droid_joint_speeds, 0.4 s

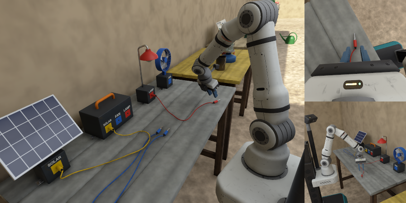R joints 20 14 122 -42 48 112, 432 -248 69, -10 -49 -87, -98 20 -1, 30. Torso joints 371. Base. Camera -68 696 581, 65 -60 -46, -71 -70 -8

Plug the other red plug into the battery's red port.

[0.02, 0.03, 0.00, -0.02, -0.03, 0.01, 0.72, 0.000, 0.000, 0.000, 0.000]
